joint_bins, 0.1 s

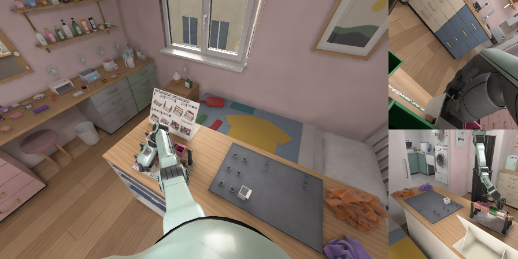R joints -39 42 43 39 -107 -134, 435 450 112, -7 23 -97, -99 11 10, 0, tips 19 46 148, 30 63 150, 8 64 150, -13 52 67. Torso joints 803. Base. Camera 104 28 934, 64 24 -73, 35 -94 0

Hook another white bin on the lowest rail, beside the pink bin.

128 128 126 128 129 127 0 128 128 128 128 128 128 128 128 128 128 128 128 128 128 128 128
